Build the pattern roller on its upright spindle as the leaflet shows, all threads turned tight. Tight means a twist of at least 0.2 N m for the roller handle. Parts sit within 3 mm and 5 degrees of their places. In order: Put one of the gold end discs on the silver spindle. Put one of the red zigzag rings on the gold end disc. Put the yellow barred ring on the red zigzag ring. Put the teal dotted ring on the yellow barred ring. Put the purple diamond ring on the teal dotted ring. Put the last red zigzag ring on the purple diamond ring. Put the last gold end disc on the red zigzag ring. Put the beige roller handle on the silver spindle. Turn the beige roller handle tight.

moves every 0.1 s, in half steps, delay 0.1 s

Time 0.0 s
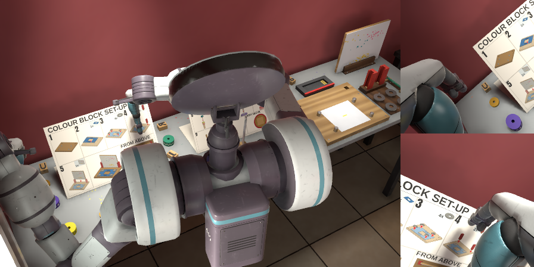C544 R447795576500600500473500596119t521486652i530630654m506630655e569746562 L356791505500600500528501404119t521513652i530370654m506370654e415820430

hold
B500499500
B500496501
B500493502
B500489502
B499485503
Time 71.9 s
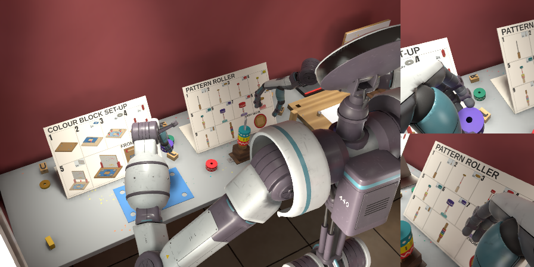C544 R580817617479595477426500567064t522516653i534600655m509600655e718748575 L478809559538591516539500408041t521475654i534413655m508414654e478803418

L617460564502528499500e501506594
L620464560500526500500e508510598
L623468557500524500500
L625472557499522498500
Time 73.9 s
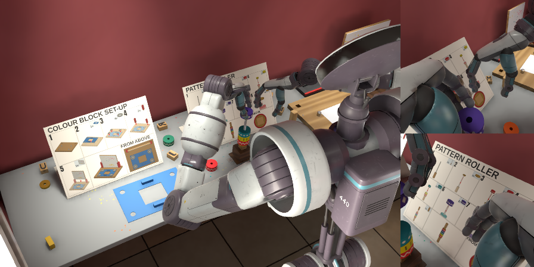C544 R581817617479595477426500567064t522516653i534600655m509600655e718747574 L554797592542591496489500401041t522475654i534413655m508414654e494809478

L499508498
L500512500
L500512500
L500510500
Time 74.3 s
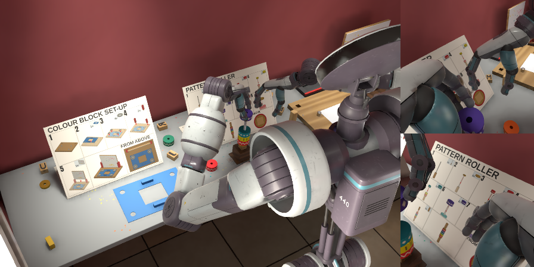C544 R581817617479595477426500567064t522516653i534600655m509600655e718747574 L553799592542591496489500401041t522475654i534413655m508414654e494809476

L500510500
L500510500
L500510500
L500508500
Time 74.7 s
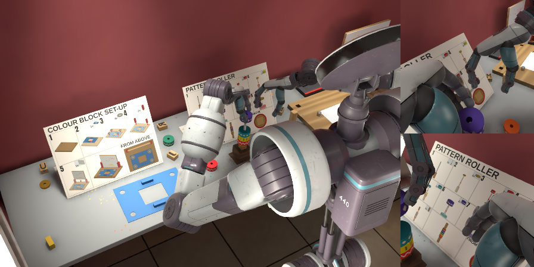C544 R581817617479595477426500567064t522516653i534600655m509600655e718747574 L553801592542591496489500401041t522475654i534413655m508414654e495810475

L500508500
hold
L500502500
hold
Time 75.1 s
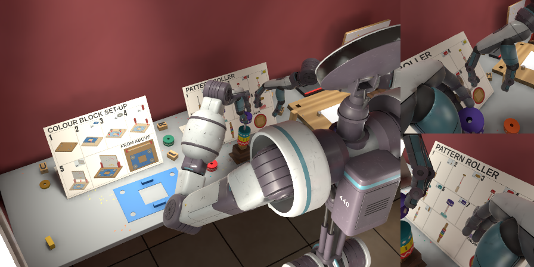C544 R581817617479595477426500567064t522516653i534600655m509600655e718747574 L554802592542591496489500401041t522475654i534413655m508414654e495811475

hold
L500508500
L500518500
L500534500
L498546501
L497546499
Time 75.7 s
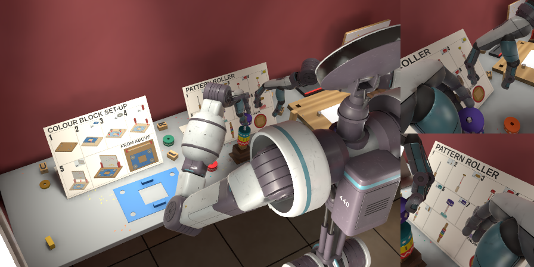C544 R581817617479595477426500567064t522516653i534600655m509600655e718747574 L554806592542591496489500401041t522475654i534413655m508414654e495811473

L500536500
L500526500
L500522500t502485497i498509498m501505498
L500512500t501495499i499503499m500502499
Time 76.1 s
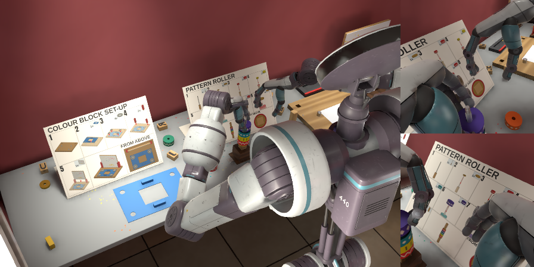C544 R580817617479595477426500567064t522516653i534600655m509600655e718747574 L553814592542591496489500401041t522475654i534413655m508414654e497813469

Lt500501500i500499500m499500500
Lm499499500
Li500499500m500499500
Lt500501500i500499500m500498500
Lt500502500i500497500m500497500
Lt500506500i500492500m500492500
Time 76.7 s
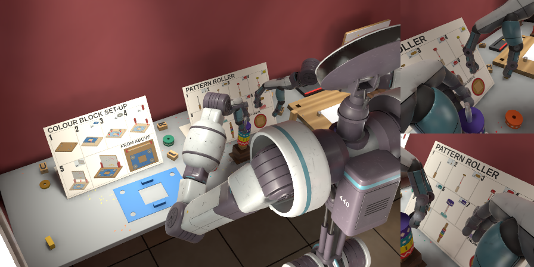C544 R581817617479595477426500567064t522516653i534600655m509600655e718747574 L553815592542591496489500401045t522477654i534411655m508413654e497814469

Lt500507500i500491500m501490501
Li500492500m501491501
Lt500502500i500496500m501495500
hold
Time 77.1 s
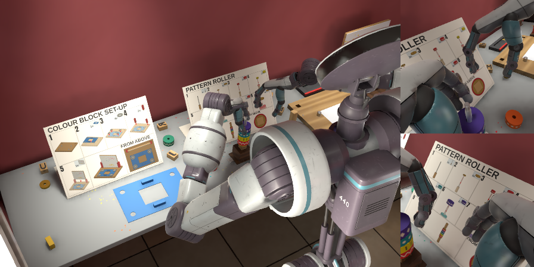C544 R581817617479595477426500567064t522516653i534600655m509600655e718747574 L553816592542591496489500401062t521484654i534402655m509402655e497814469

hold
hold
L488490502t500501500i500499500m500499500
L475480502t500502500i500498500m500497500
L459470503
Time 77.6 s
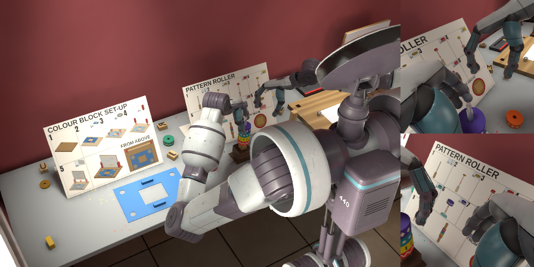C544 R581817617479595477426500567064t522516653i534600655m509600655e718747574 L552814592542591496489500401065t521485654i534400655m509400654e496814469

L446468502
L434480496
L426504486
L423538470
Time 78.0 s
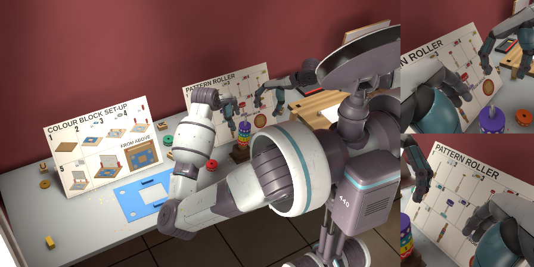C544 R581817617479595477426500567064t522516653i534600655m509600655e718747574 L540809591541591496489500401068t521486654i534398655m509398654e491810468

L422562460e479506427
L422578453
L425578455
L428572458
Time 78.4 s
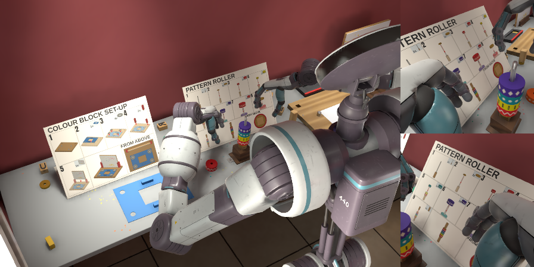C544 R581817617479595477426500567064t522516653i534600655m509600655e718748575 L525822583542591496489500401068t521486654i534398655m509398654e486810455

L435566462
L450550470
L469534481
L487516492
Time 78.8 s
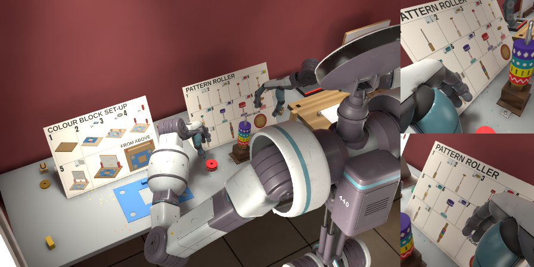C544 R580817617479595477426500567064t522516653i534600655m509600655e718748575 L513834576542591496489501401068t521486654i534398655m509398654e483809442

hold
hold
hold
L502510499
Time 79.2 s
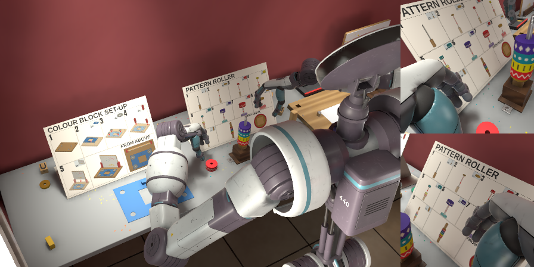C544 R581817617479595477426500567064t522516653i534600655m509600655e718748574 L512835575542591496489501401068t521486654i534398655m509398654e482809440

L506524500
L515542500
L521554500
L523554499
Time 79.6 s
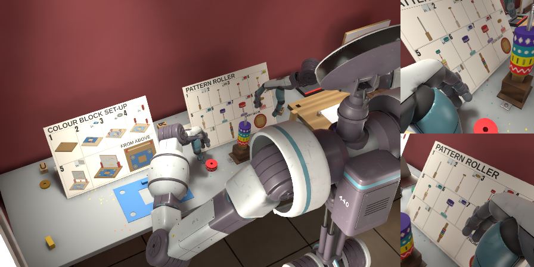C544 R580817617479595477426500567064t522516653i534600655m509600655e718748574 L514841575542591496489500401068t521486654i534398655m509398654e484810440

L520548498
L518542496
L520542496t500498500i499502500m500502500
L516536499t500495500i499504500m500505500
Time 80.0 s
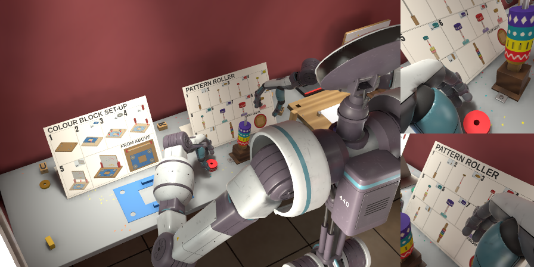C544 R581817617479595477426500567064t522516653i534600655m509600655e718748575 L518851575542591496489500401068t521486654i534398655m509398654e488813439

L512528498i500502500m500502500
L506514498t500500499m500501500
L502506499t500501500i500501500
Lt500494499i500504499m500504499
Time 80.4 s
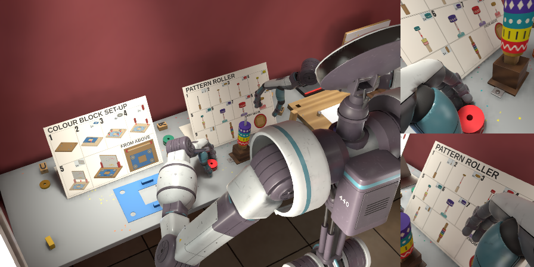C544 R581817617479595477426500567064t522516653i534600655m509600655e718748575 L520856574542591496489500401062t522483653i534401655m509401655e491815438

Lt500499500i500502500m500502500
Lt500497500i500504500m500504500
Lt500496500i500505500m500504500
Lt500496500i500505500m500505500
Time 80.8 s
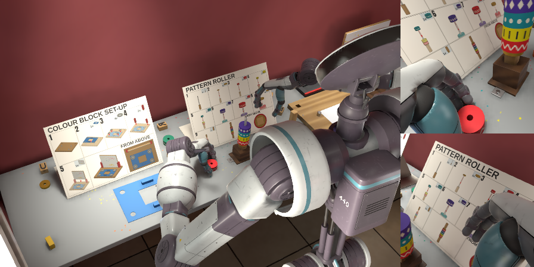C544 R581817617479595477426500567064t522516653i534600655m509600655e718748575 L520856574542591496489500401056t522480653i534404655m509404654e491815438

Lt500496500i500505500m500505500
Lt500497500i500505500m500504500
Lt500496500i500505500m500505500
Lt500501500i500500499m500505500
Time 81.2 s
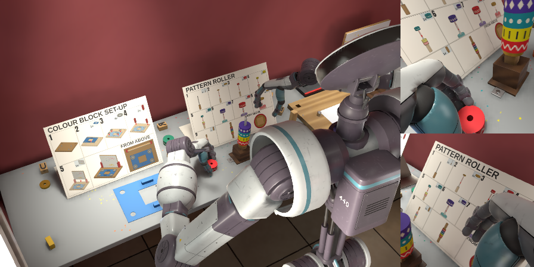C544 R581817617479595477426500567064t522516653i534600655m509600655e718748575 L520856574542591496489500401045t522476653i534411655m509410654e491815438

Li500499500m500504500
Lt500498500i500502500m500499500
Lt500490499i499505500m500501500
Lt501484497i499508498m499505498
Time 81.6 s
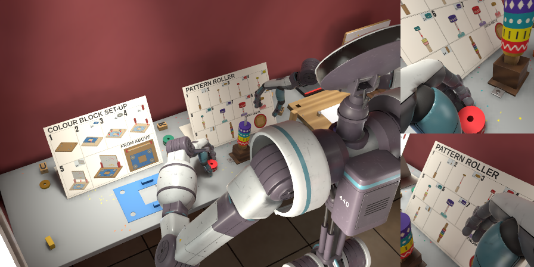C544 R581817617479595477426500567064t522516653i534600655m509600655e718748575 L520856574542591496489500401044t522477653i534411655m509413654e491815438

Lt501481496i499510498m499508497
hold
Li499511498m500508498
hold
hold
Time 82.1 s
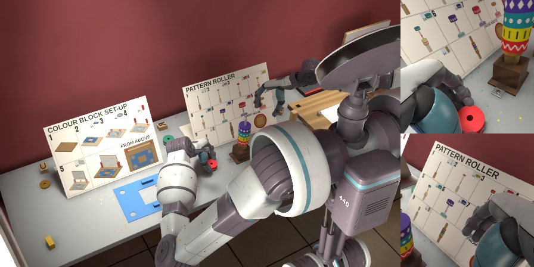C544 R580817617479595477426500567064t522516653i534600655m509600655e718748575 L520856574542591496489500401041t521474653i534412655m509414654e491815438

L500484500
L502466499e497498505
L505438503
L512420505
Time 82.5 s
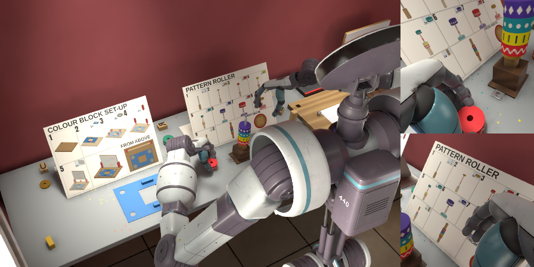C544 R580817617479595477426500567064t522516653i534600655m509600655e718748575 L520853575542591496489501401041t521474653i534412655m509414654e490815438

L521400512
L531390517
L538384521
L543382522
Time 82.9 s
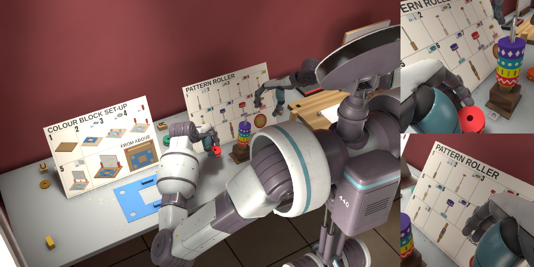C544 R580817617479595477426500567064t522516653i534600655m509600655e718748575 L524834576541591496490501401041t521474653i534412655m509414654e487812443

L548384525
L555388529e505490580
L565396534e516490589
L575408537e521490594
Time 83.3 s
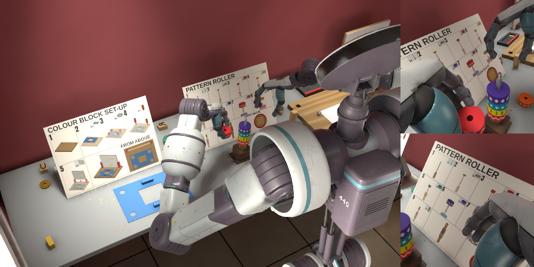C544 R580817617479595477426500567064t522516653i534600655m509600655e718748575 L534810581541591496490501401041t521474653i534412655m509414654e486810457

L579426538e529490590
L576452535
L555482527
L530506514
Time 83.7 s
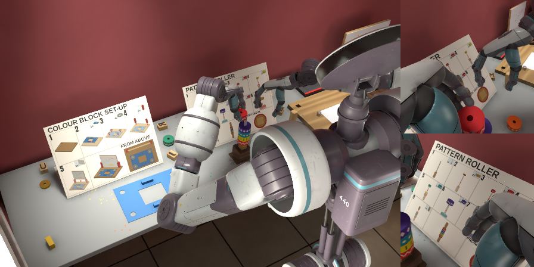C544 R581818617479595477426500567064t522516653i534600655m509600655e718748574 L547796588541591496489500401041t521474653i534412655m509414654e491808475

L509514503
hold
hold
hold
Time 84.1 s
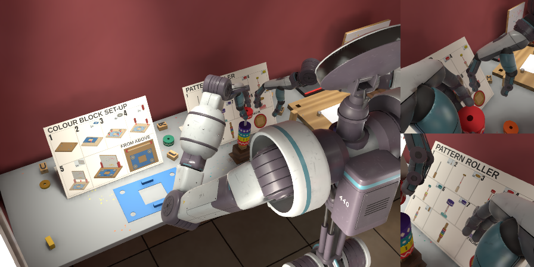C544 R580817617479595477426500567064t522516653i534600655m509600655e718747574 L553796591541591496489500401041t521474653i534412655m509414654e493809477

L501502502
L501504502
L501508502
L500510500
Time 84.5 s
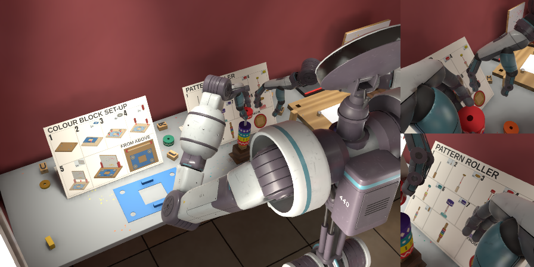C544 R581817617479595477426500567064t522516653i534600655m509600655e718747574 L553797591542591496489500401041t521474653i534412655m509414654e493809477

L500510500
L500510500
L500510500
L500510500
